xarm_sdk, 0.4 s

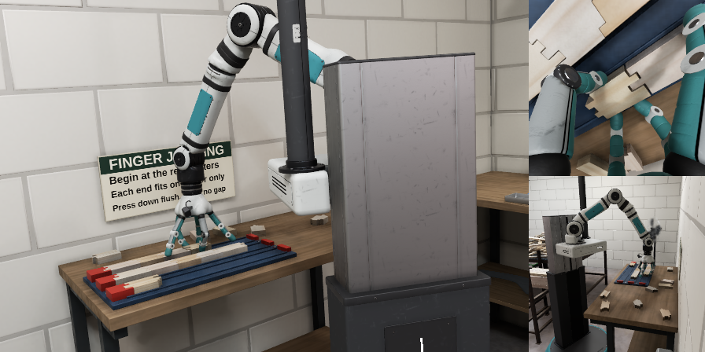R 419 396 36, -1 1 -100, 91 41 -1, 47, tips 0 -32 147, 100 -32 139, 19 25 147, -19 25 147, -101 -33 139. Base. Camera -995 413 439, 98 -16 -15, -17 -98 -7
arm.set_servo_cartesian([419.1, 395.6, 35.6, -179.4, -0.8, 114.0])
arm.set_gripper_position(253)
arm.move_thumb(0.0, -32.2, 147.1)
arm.move_index(100.0, -32.3, 139.0)
arm.move_middle(18.6, 24.8, 147.0)
arm.move_ring(-18.8, 25.2, 146.6)
arm.move_little(-100.5, -32.9, 139.4)
base.move(0.0, 0.0, 0.0)

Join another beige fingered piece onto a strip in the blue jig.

arm.set_servo_cartesian([417.7, 397.8, 33.0, -179.4, -0.8, 114.0])
arm.set_gripper_position(175)
arm.move_thumb(0.0, -29.2, 146.1)
arm.move_index(99.6, -32.3, 139.2)
arm.move_middle(17.5, 22.8, 146.0)
arm.move_ring(-18.9, 23.1, 146.6)
arm.move_little(-103.5, -33.9, 137.4)
base.move(-0.2, 0.1, 0.0)
